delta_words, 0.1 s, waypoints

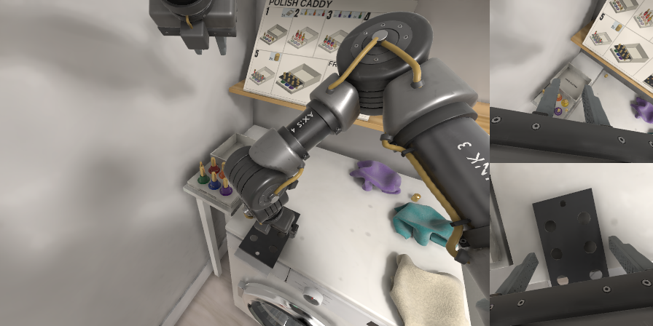R 77 503 319, 20 93 32, 84 0 -54, 110. L -64 88 428, 4 63 78, 100 1 -5, 35. Base. Head -3 41. Camera 557, 0 66 75, 100 0 0

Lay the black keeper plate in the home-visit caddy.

R left 1 down 14 tipaway 0 L right 0 B500500500 E505497
